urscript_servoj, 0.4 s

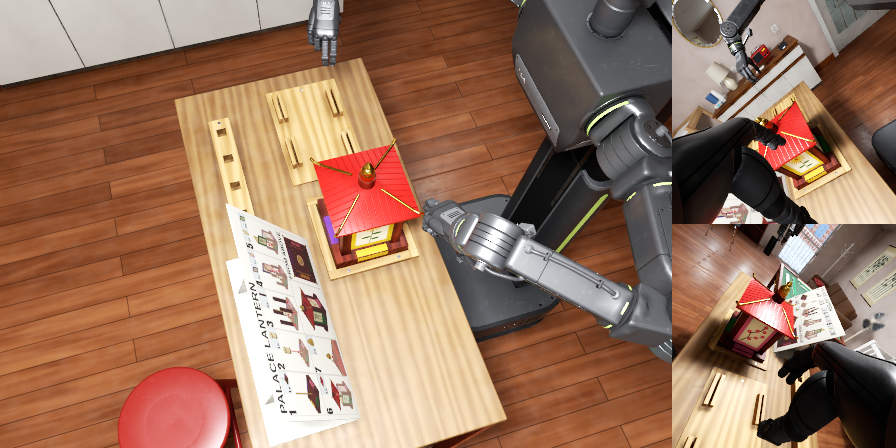R joints 117 74 -119 107 122 -57 -47, 463 -278 282, 0 0 -100, 36 93 0, 51, tips 13 8 105, 20 71 106, 5 71 105, -8 34 56, -18 33 50. L joints 110 77 -100 121 122 -66 -40, 395 221 330, 0 -1 -100, -16 99 -1, 81, tips 12 11 103, 19 -86 105, 5 -90 105, -8 -34 55, -18 -33 50. Torso joints 784. Base. Camera 718 598 1296, -13 -42 -90, -96 28 1
servoj([2.0355, 1.2901, -2.0721, 1.8650, 2.1356, -0.9989, -0.8151]) # right
rq_move(95) # right
set_thumb([0.013, 0.008, 0.105]) # right
set_index([0.020, 0.071, 0.106]) # right
set_middle([0.005, 0.071, 0.105]) # right
set_ring([-0.008, 0.034, 0.056]) # right
set_little([-0.018, 0.033, 0.050]) # right
servoj([1.9279, 1.3412, -1.7535, 2.1191, 2.1305, -1.1494, -0.7028]) # left
rq_move(0) # left
set_thumb([0.012, 0.011, 0.103]) # left
set_index([0.019, -0.086, 0.105]) # left
set_middle([0.005, -0.090, 0.105]) # left
set_ring([-0.008, -0.034, 0.055]) # left
set_little([-0.018, -0.033, 0.050]) # left
set_torso([0.784])
set_base([0.000, 0.000, 0.0000])

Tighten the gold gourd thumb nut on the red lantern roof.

servoj([2.0363, 1.2903, -2.0722, 1.8664, 2.1340, -0.9989, -0.8135]) # right
set_thumb([0.013, 0.007, 0.105]) # right
set_ring([-0.008, 0.034, 0.055]) # right
set_little([-0.018, 0.033, 0.049]) # right
servoj([1.9277, 1.3617, -1.7503, 2.1239, 2.1261, -1.1577, -0.6977]) # left
rq_move(2) # left
set_index([0.019, -0.089, 0.104]) # left
